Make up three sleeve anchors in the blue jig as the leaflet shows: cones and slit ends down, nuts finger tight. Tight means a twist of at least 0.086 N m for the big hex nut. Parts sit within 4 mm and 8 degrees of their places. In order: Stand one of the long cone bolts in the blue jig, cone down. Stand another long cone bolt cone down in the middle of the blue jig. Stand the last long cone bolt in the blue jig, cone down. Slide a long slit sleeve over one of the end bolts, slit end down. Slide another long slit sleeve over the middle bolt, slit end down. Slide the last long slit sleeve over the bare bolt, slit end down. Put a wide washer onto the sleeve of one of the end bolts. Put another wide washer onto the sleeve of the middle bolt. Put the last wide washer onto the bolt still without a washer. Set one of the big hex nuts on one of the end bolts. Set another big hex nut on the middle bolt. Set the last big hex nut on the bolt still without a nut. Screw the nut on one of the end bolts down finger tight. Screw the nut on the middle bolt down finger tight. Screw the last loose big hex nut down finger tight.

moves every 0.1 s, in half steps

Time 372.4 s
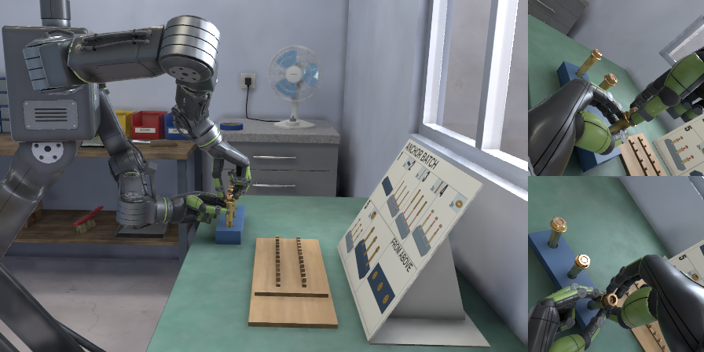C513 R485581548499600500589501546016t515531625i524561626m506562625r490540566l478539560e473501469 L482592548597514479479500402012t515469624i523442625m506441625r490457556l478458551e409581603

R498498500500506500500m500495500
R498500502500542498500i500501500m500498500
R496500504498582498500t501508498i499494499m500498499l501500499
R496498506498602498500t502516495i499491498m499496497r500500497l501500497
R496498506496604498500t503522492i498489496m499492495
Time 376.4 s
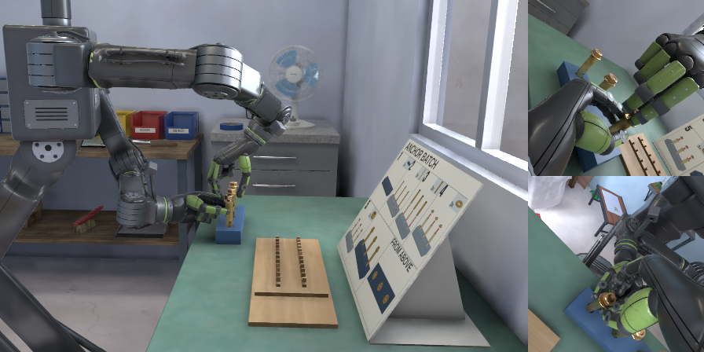C513 R486582549499600501406500466030t515524624i523569626m506569625r490540562l478539556e481510498 L482593548597514479479500402012t515469624i523442625m507442624r490457556l478458551e409580603

R496498502502394500500r500500502l501500502
R496498502502394500500r500500502l501500502e501480548 Lt501482494i498510496m499507497
R496498502502394500500r500500502e497454546
R498498502500394500500
R496498500500394500500r500500501
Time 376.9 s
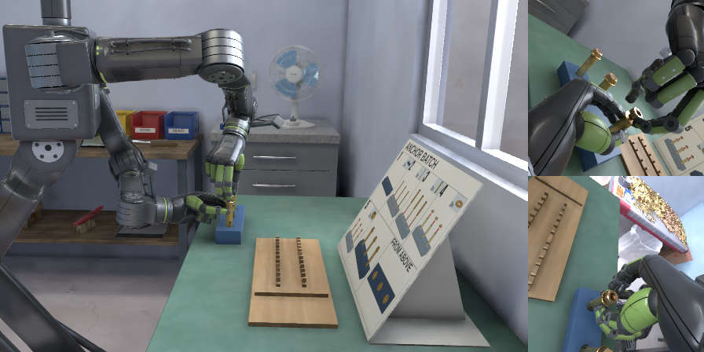C513 R485582550499600500479500402030t515524624i523569626m507570625r490540565l479539559e481503510 L482593548597514479479500402012t515469624i523442625m507441625r490457556l478458551e409580603

R496496500502394500500
R498498498502394500500e496464494
R498498498502396502500e497468476
R498498500502396502500
R498500500502396500500
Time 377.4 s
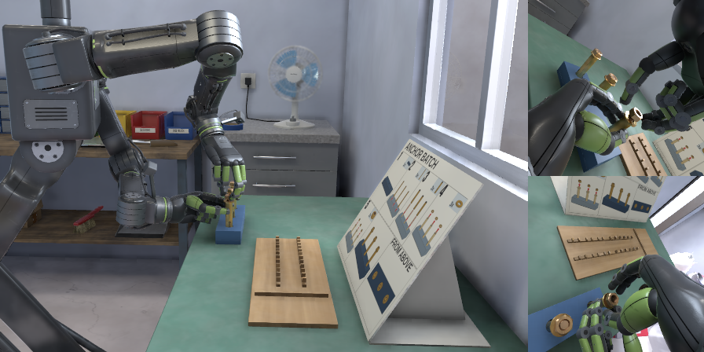C513 R485582549499600500570501429030t515524624i523569626m507570625r490540566l479539559e480495506 L482593548597514479479500402012t515469624i523442625m507441625r490457556l478458551e409580603

R500498498502394500500
R498498498502394502500e491494408
R498498498502394502500e484526380
R498500498504394502500e472548357
R500500498504394502500e458546357
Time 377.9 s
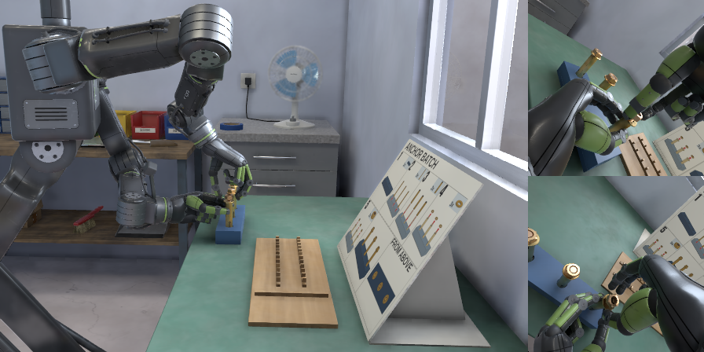C513 R484582549499600499598501521030t515524624i523569626m507570625r490540566l479539559e477496480 L482593548597514479479500402012t515469624i523442625m507441625r490457556l478458551e409580603

R502498498504418500500
R502498500502460498500
hold
hold
R500498500
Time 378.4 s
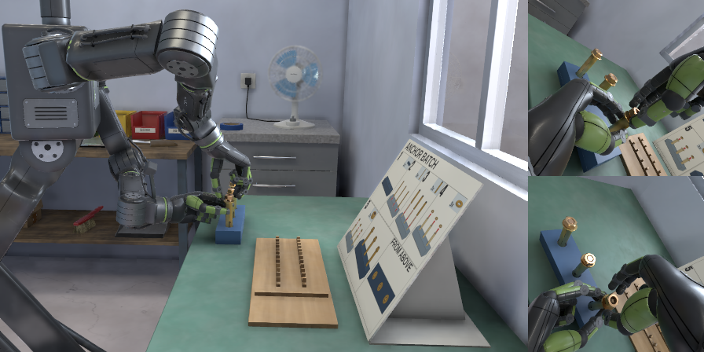C513 R484582549500600499583500556030t515524624i523569626m507570625r490540566l479539559e472499468 L482593548597514479479500402012t515469624i523442625m507441625r490457556l478458551e409580603

hold
hold
hold
hold
R500498500t500504501i500494500m500495500e496514488
